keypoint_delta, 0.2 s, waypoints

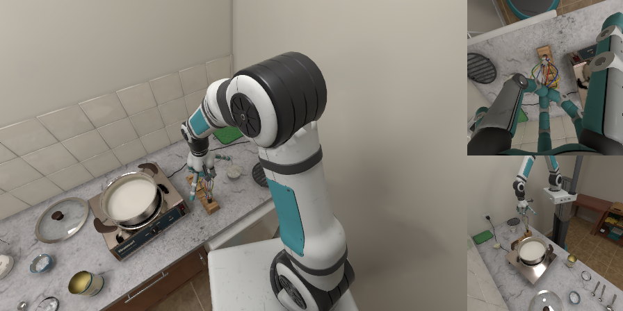R -116 703 456, 0 100 -1, -82 1 58, 0, tips 0 -7 134, 111 -36 131, 6 6 136, -6 5 136, -112 -37 129. Base. Camera 1001, 0 79 62, 100 0 0

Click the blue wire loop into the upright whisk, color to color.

R500503501t500504497i498501502m496498496r504498496l506502505 B500500500
